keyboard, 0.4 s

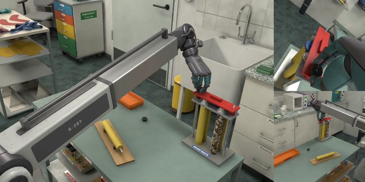R 272 542 1004, 0 100 0, 55 0 -84, 24, tips 15 28 122, 24 68 123, 6 67 123, -8 31 78, -18 32 71. Base. Camera 818, 1 49 87, 100 -2 0

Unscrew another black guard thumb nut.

> s1 q23 x18 thumb 0 6 -3 index -1 -1 -1 middle 0 -2 -1 ring 0 -1 -3 little 1 0 -2
